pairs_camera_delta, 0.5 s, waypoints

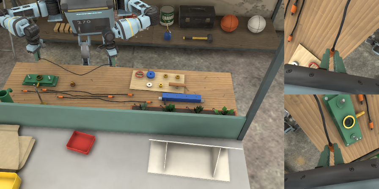R -684 -238 1867, -7 72 69, -33 63 -70, 12. L -186 -202 1864, 10 78 62, -32 -56 76, 12. Base. Camera 1398, -1 -64 -77

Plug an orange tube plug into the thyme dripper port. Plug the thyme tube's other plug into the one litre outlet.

R: position x=+77 y=-21 z=-49 rotation rx=-13.0 ry=+26.0 rz=-5.5 grip=-12 | L: position x=+13 y=-47 z=-38 rotation rx=-14.2 ry=-29.0 rz=+1.7 grip=-12
